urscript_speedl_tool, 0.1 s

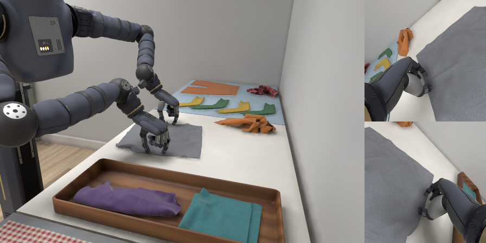R -73 386 788, 1 100 2, 99 -1 -12, 22, tips 15 21 124, 15 73 125, 6 43 74, -10 40 66, -21 39 59. L -42 385 1050, 1 100 -2, -99 1 14, 14, tips 15 -26 124, 15 -66 125, 7 -43 74, -10 -40 66, -22 -39 60. Base. Camera 401, 1 34 94, 100 -4 0

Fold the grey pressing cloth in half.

speedl(in_tool([0.000, 0.000, 0.000, 0.00, 0.00, 0.00]), a=5) # right
rq_move(195) # right
set_thumb([0.000, 0.000, 0.000]) # right
set_index([0.000, 0.000, 0.000]) # right
set_middle([0.000, 0.000, 0.000]) # right
set_ring([0.000, 0.000, 0.000]) # right
set_little([0.000, 0.000, 0.000]) # right
speedl(in_tool([0.000, 0.000, 0.000, 0.00, 0.00, 0.00]), a=5) # left
rq_move(244) # left
set_thumb([0.004, -0.074, -0.017]) # left
set_index([0.011, 0.077, -0.020]) # left
set_middle([0.000, 0.001, -0.017]) # left
set_ring([0.003, 0.001, -0.022]) # left
set_little([0.008, 0.000, -0.024]) # left
set_base([0.000, 0.000, 0.00])
